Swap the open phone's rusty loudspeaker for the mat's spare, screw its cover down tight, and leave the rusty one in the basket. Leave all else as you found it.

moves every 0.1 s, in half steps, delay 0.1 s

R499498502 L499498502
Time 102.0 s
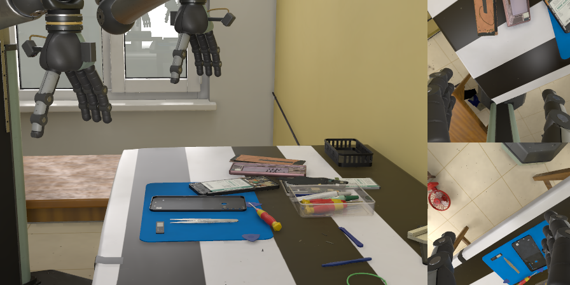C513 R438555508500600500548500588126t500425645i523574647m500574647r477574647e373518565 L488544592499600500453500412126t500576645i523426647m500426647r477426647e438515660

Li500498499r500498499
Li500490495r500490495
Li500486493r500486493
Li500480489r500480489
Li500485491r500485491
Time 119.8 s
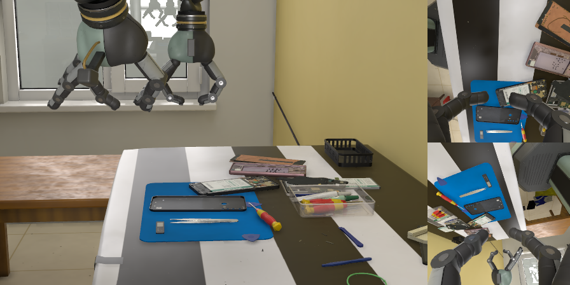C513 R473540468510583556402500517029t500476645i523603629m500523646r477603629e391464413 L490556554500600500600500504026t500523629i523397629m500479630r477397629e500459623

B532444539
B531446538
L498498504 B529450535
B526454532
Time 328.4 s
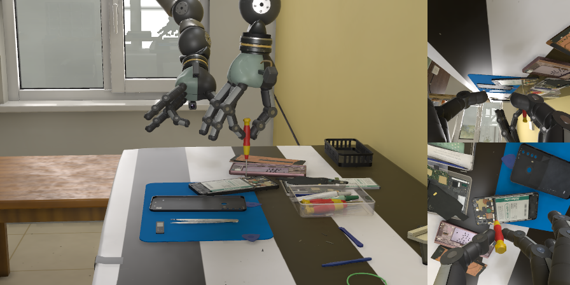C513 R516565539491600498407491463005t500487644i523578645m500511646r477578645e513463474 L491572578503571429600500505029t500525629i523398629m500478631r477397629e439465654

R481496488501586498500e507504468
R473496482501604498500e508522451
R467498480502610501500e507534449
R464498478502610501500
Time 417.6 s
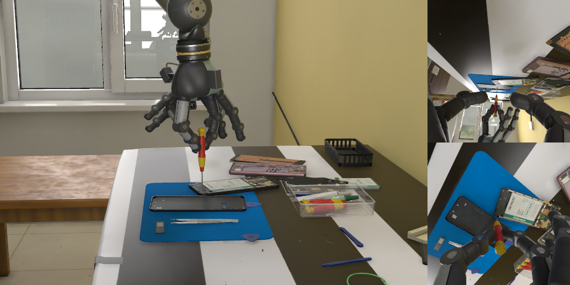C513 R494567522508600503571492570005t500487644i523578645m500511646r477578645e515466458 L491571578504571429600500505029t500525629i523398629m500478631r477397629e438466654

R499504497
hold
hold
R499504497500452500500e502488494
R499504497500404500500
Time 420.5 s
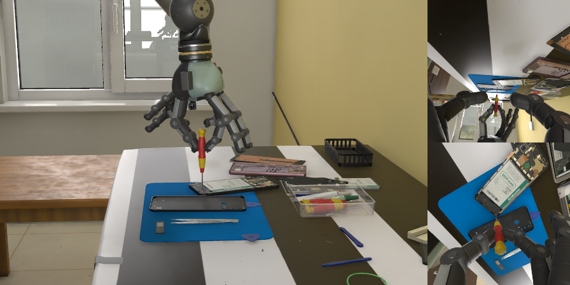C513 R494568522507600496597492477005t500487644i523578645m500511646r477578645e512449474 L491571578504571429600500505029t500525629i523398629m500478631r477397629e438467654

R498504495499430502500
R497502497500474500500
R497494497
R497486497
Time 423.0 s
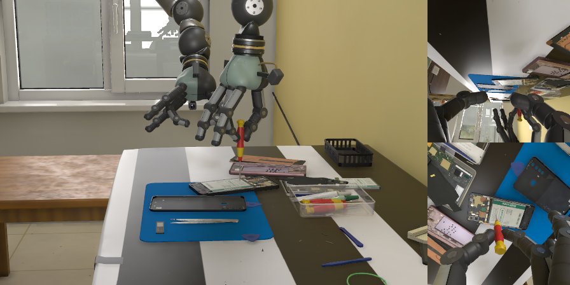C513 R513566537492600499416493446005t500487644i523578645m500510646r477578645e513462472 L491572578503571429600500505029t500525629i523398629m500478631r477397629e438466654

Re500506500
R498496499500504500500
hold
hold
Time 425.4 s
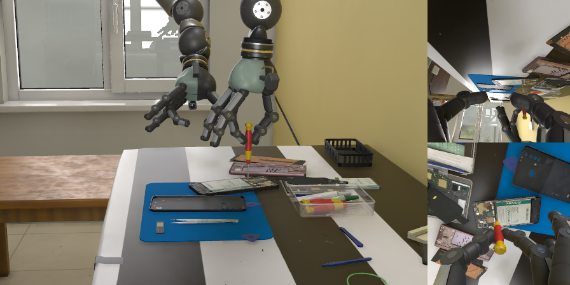C513 R516568537492600500407493463005t500487644i523578645m500510646r477578645e513464471 L491572578504571429600500505029t500525629i523398629m500478631r477397629e438466654

hold
R498502499
hold
hold
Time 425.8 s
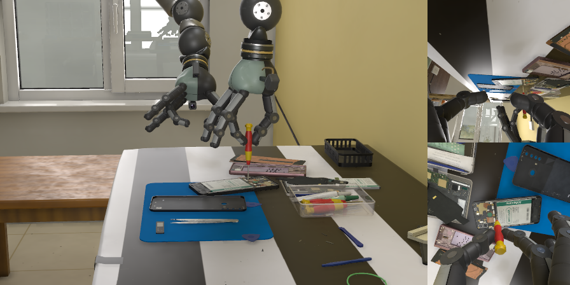C513 R516568537492600500407493463005t500487644i523578645m500510646r477578645e513464471 L491572578504571429600500505029t500525629i523398629m500478631r477397629e438466654

hold
hold
R499500497
Rt500520490m500472485
R499502497
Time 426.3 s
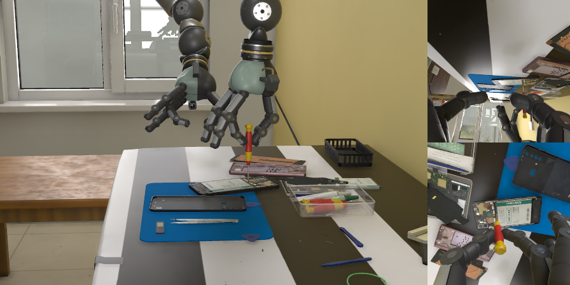C513 R516568537492600500407493463005t500487644i523578645m500511646r477578645e513464471 L491572578504571429600500505029t500525629i523398629m500478631r477397629e438466654

hold
R497500497
R499500493
R501498492
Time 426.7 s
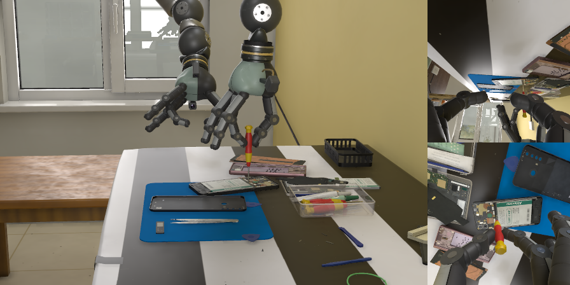C513 R516569537492600500407493463005t500488644i523578645m500511646r477578645e513465471 L491572578504571429600500505029t500525629i523398629m500478631r477397629e438466654

R501498492
hold
R499496497
R499492497
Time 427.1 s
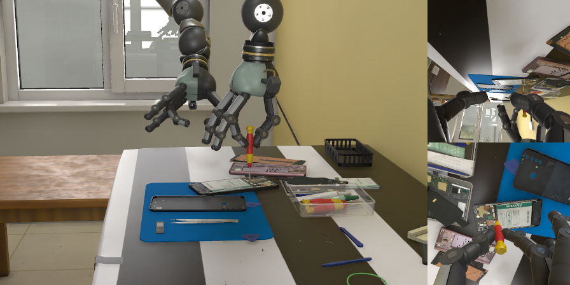C513 R517569536492600500407493463005t500488644i523578645m500511646r477578645e513465470 L491572578504571429600500505029t500525629i523398629m500478631r477397629e438466654

R499488497
R499486497
R499484497
hold
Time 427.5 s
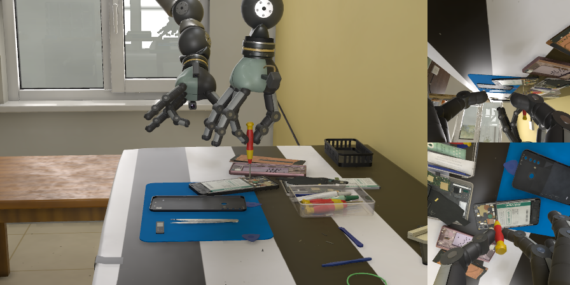C513 R517567536492600500407493463005t500488644i523578645m500511646r477578645e514464470 L491572578504571429600500505029t500525629i523398629m500478631r477397629e438466654

hold
R498498499
hold
R497498497500508500500
R490496493500546500500
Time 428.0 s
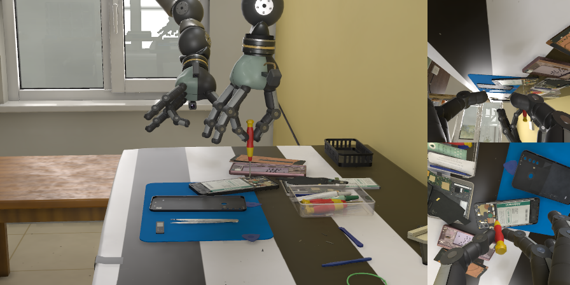C513 R517566536492600500407493463005t500488644i523578645m500511646r477578645e514463470 L491572578504571429600500505029t500525629i523398629m500478631r477397629e438466654

R481496488502588501500
R475496483502606501500
R470496479500610500500
R465498481500610500500
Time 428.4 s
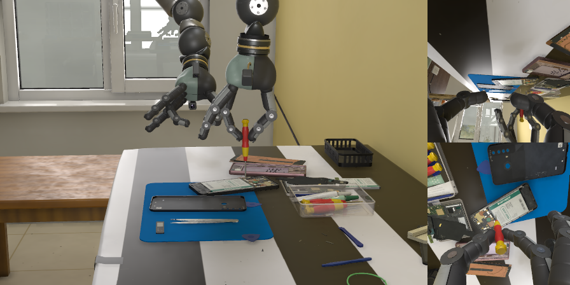C513 R514565534493600505402492516005t500488644i523578645m500511646r477578645e515468462 L491572578503571429600500505029t500525629i523398629m500478631r477397629e438466654

R463498480500610500500e497530466
R464498478500608500500e499512476
R464498478500608500500e501504478
R466500479500606500500e499508487
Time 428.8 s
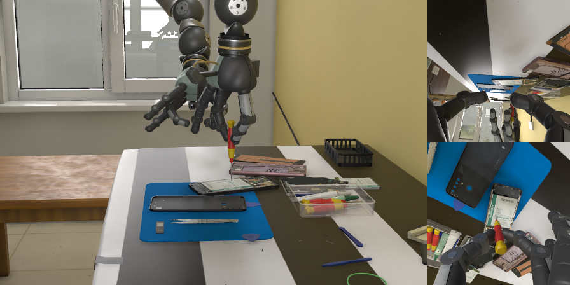C513 R507565530498600508445492583005t500488644i523578645m500511646r477578645e514474454 L491572578504571429600500505029t500525629i523398629m500478631r477397629e438466654

R468502478500602500500e501496498
R469502480500602500500e505476509
R470502483503604499500e503480514
R476502485503606499500e502478520
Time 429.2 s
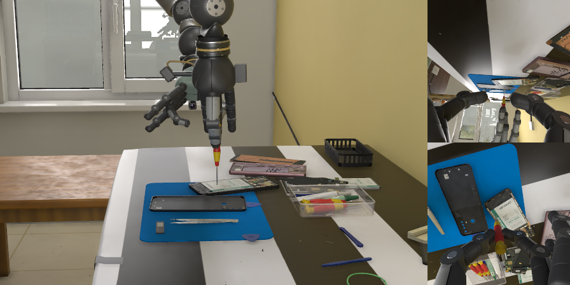C513 R500565526504600507520492598005t500488644i523578645m500511646r477578645e515473453 L491572578504571429600500505029t500525629i523398629m500478631r477397629e438466654

R480502485500606500500e503470528
R487502490500584500500e502478525
R493500495500540500500
hold
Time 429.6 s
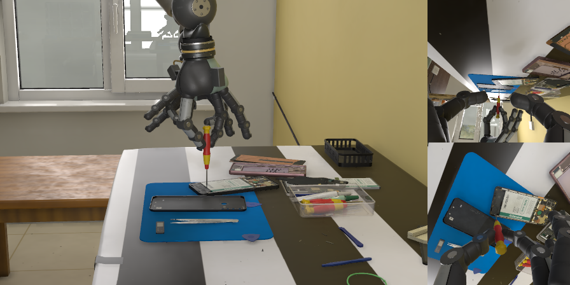C513 R496566523508600503580492560005t500488644i523578645m500511646r477578645e515468458 L491572578503571429600500505029t500525629i523398629m500478631r477397629e438466654

hold
hold
R502504496e500498500
R502510494e501490503
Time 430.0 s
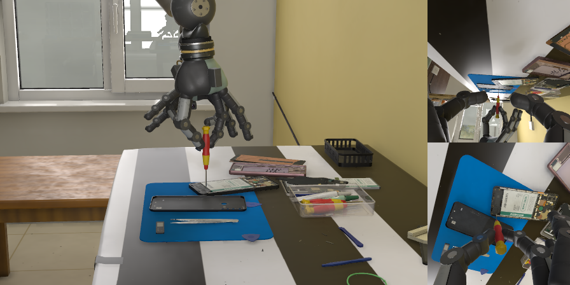C513 R496566523508600503582492556005t500488644i523578645m500511646r477578645e515468458 L491571578504571429600500505029t500525629i523398629m500478631r477397629e438466654

R502510496e501490503
R501508498e501488507
hold
Rt500519491m500471484
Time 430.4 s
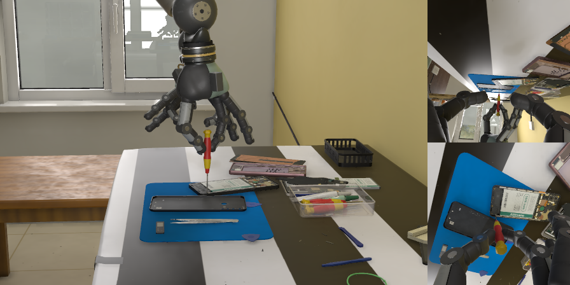C513 R497568523508600503582492556005t500488644i523578645m500511646r477578645e515466459 L491571578503571429600500505029t500525629i523398629m500478631r477397629e438466654

R497504497
hold
R497504497500494500500
R497504497500452500500
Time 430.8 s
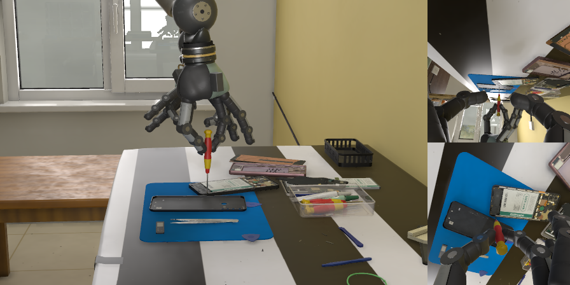C513 R497568522508600503582492557005t500488644i523578645m500511646r477578645e515465459 L491571578504571429600500505029t500525629i523398629m500478631r477397629e438466654

R499504497500408500500
R500504496499388502500e504472486
R500504496499384502500
R500504496500382500500
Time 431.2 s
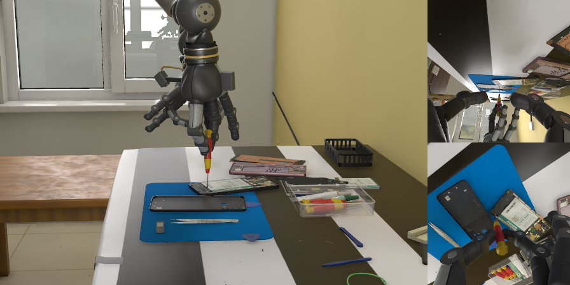C513 R497568523505600507530491595005t500488644i523578645m500511646r477578645e516461457 L491572578503571429600500505029t500525629i523398629m500478631r477397629e438467654

R500504496500382500500e500472504
R502504496499382502500
R501504498499384502500
R498504499500384500500e496468531
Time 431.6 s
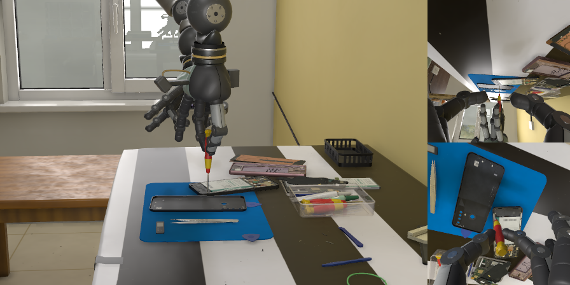C513 R497568523497600509447491584005t500488644i523578645m500511646r477578645e516454457 L491572578503571429600500505029t500525629i523398629m500478631r477397629e438466654

R501504498498380499500
R501504498498382499500
R498504499499384502500
R499504497499382502500
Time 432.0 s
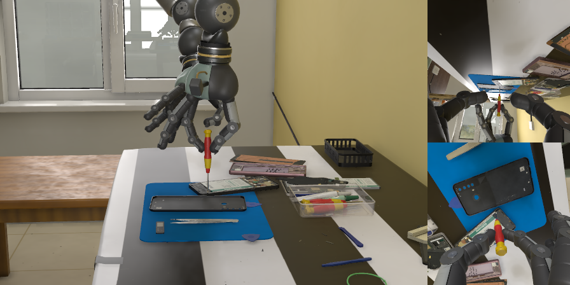C513 R497568523492600503400492503005t500488644i523578645m500511646r477578645e514446466 L491572578503571429600500505029t500525629i523398629m500478631r477397629e439465654

R498504499500382500500e489486541
R498504499500384500500e493504527
R496504498498380499500e498520521
R496504498498384499500e499522517
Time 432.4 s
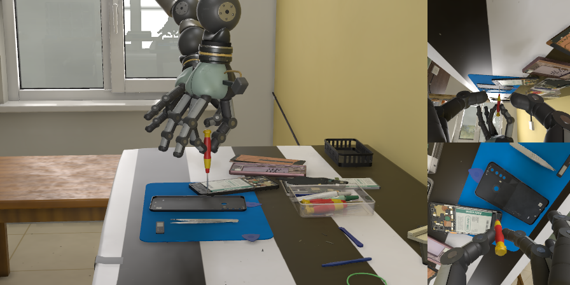C513 R497568523493600495435492425005t500488644i523578645m500511646r477578645e512445472 L491571579504571429600500505029t500525629i523398629m500478631r477397629e438466654

R496504498500384500500e498520514
R496504500499382502500e498512514
R496504498500382500500e496510515
R496504498500382500500e499516508
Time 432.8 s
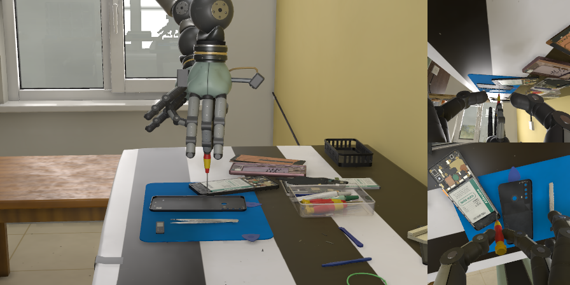C513 R497568523498600492504492400005t500488644i523578645m500511646r477578645e512447474 L491571578504571429600500505029t500525629i523398629m500478631r477397629e438466654

R494504498498384499500e503530497
R495504496499382502500e506522492
R495504496499382502500e503510493
R497506497500384500500
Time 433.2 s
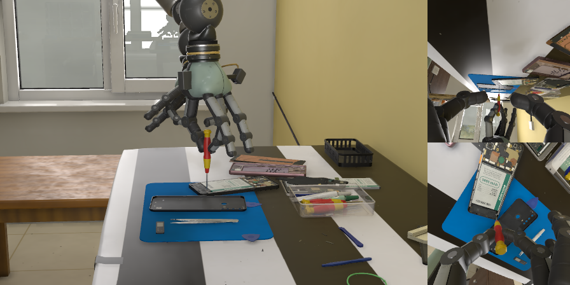C513 R497568523505600493579492439005t500488644i523578645m500511646r477578645e513450474 L491571578504571429600500505029t500525629i523398629m500478631r477397629e438466654

R495502496500392500500
R497498497500430500500
R497494497500482500500
R499492497500542500500
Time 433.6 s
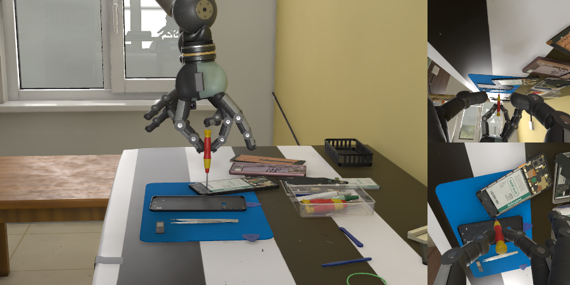C513 R496568523508600498600492496005t500488644i523578645m500511646r477578645e512446474 L491572579504571429600500505029t500525629i523398629m500478631r477397629e438466654

R498490499500590500500
R497494501500610500500
R500498500501612498500
R500498500501612498500
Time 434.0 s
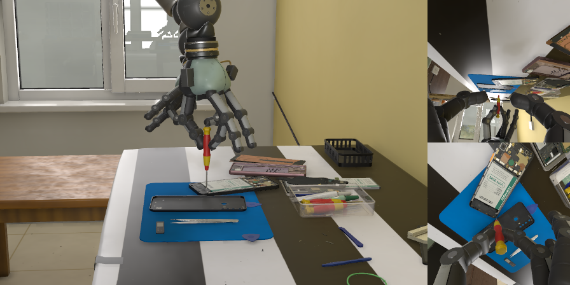C513 R497567523504600492570492429005t500488644i523578645m500511646r477578645e513452472 L491571578504571429600500505029t500525629i523398629m500478631r477397629e438466654

R501498498501612498500
R499500497501614498500e504522485
R499500497501614498500
R499498497502612501500
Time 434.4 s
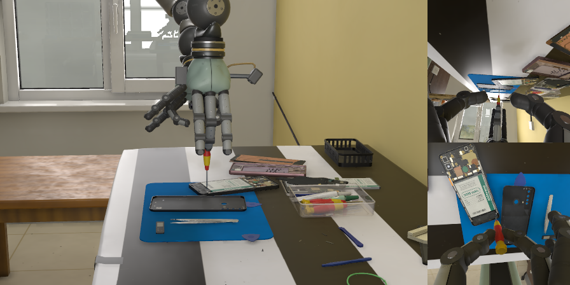C513 R497567523498600491503492400005t500488644i523578645m500511646r477578645e514456469 L491571578504571429600500505029t500525629i523398629m500478631r477397629e438466654

R498498499502610501500
R502498496501614498500
R499500497501612498500e502524464
R497500497500612500500e502508475
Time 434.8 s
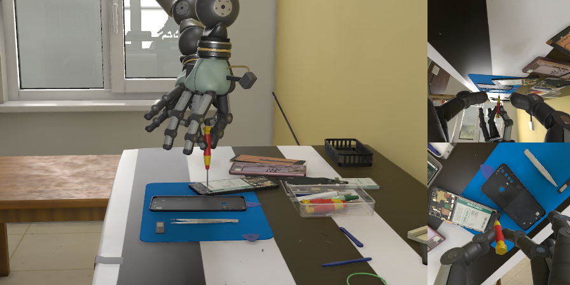C513 R497566523492600496428492431005t500488644i523578645m500511646r477578645e515463461 L491572578503571429600500505029t500525629i523398629m500478631r477397629e438466654

R499498497500612500500e502504470
R499498497501614498500
R497500497503614499500
R497500497503612499500
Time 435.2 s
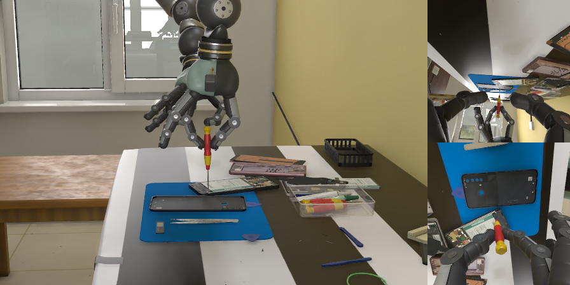C513 R497566523492600504401492508005t500488644i523578645m500511646r477578645e515466454 L491572578504571429600500505029t500525629i523398629m500478631r477397629e438466654

R495498496500612500500e499504487
R495498496500612500500e501494494
R496498498501612498500
R496498498502610501500
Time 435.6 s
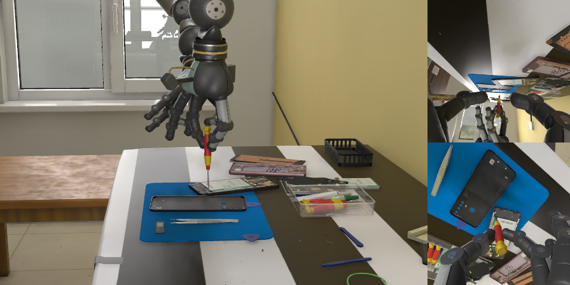C513 R497566522499600509450492586005t500488644i523578645m500511646r477578645e515471449 L491572579503571429600500505029t500525629i523398629m500478631r477397629e438466654

R496498498502608501500e500498511
R498498499501606498500
R497498501501606498500e502488527
R496500498500608500500e501484533
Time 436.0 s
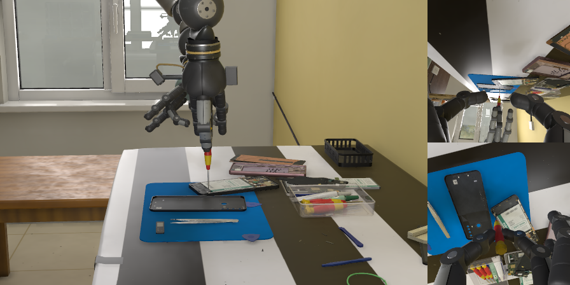C513 R497566523505600508517491598005t500488644i523578645m500511646r477578645e515471451 L491572578503571429600500505029t500525629i523398629m500478631r477397629e438466654

R498498499500606500500e502474536
R496498498501574498500e502480527
R498498499501534498500
hold
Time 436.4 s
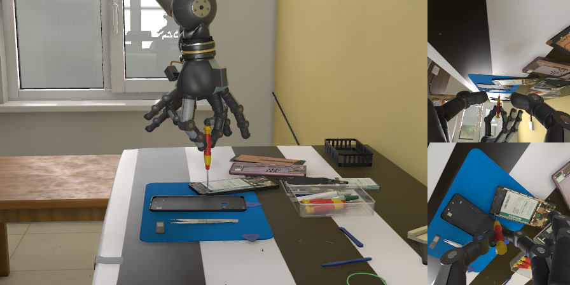C513 R496566523509600504572491569005t500488644i523578645m500511646r477578645e515467457 L491572579503571429600500505029t500525629i523398629m500478631r477397629e438466654

R499498497
hold
R498502499
R498506499
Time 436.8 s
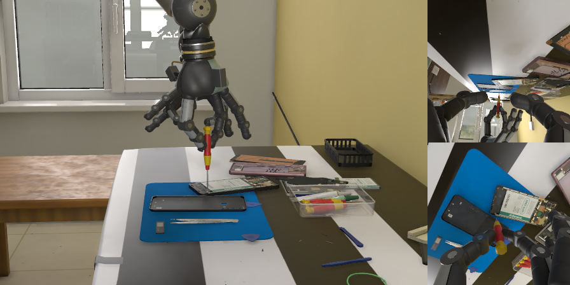C513 R497566523509600504573491568005t500488644i523578645m500511646r477578645e515467457 L491571578504571429600500505029t500525629i523398629m500478631r477397629e438466654

R498508499
R498508499
R496506498
hold
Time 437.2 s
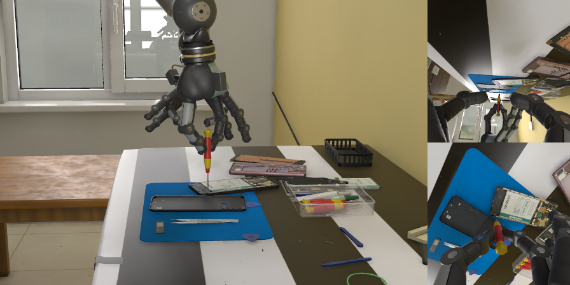C513 R497568523509600504573491568005t500488644i523578645m500511646r477578645e515468458 L491571578504571429600500505029t500525629i523398629m500478631r477397629e438466654

hold
hold
R500504496499452502500
R500504496499404502500e503482482
R500504496500386500500
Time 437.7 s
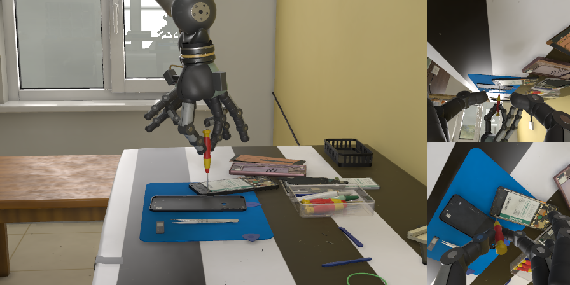C513 R496568523508600505563492577005t500488644i523578645m500511646r477578645e515468457 L491572579504571429600500505029t500525629i523398629m500478631r477397629e438466654

R501504494500386500500e502474490
R500504496499384502500
R500504496499382502500e500468504
R500504496500382500500
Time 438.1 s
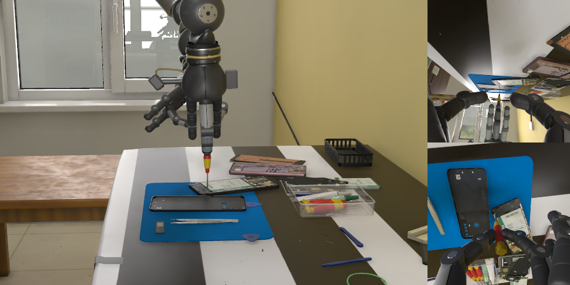C513 R496568523502600509484491598005t500488644i523578645m500511646r477578645e516461454 L491572578503571429600500505029t500525629i523398629m500478631r477397629e438466654

R500504496500384500500
R501504498499384502500e498472525
R501504498497384501500
R501504498500382500500e493468541
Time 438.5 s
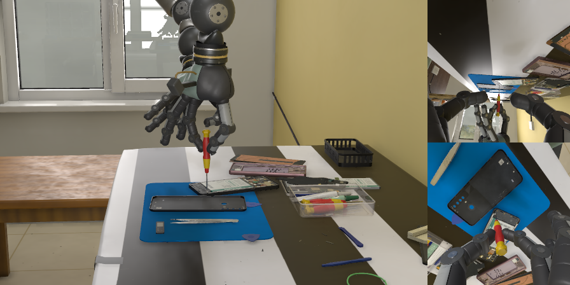C513 R497568522494600507415491551005t500488644i523578645m500511646r477578645e516454457 L491572578504571429600500505029t500525629i523398629m500478631r477397629e438466654

R501504498500382500500
R502504496500382500500
R501504498498384499500e485464556
R500504500498386499500e488484547
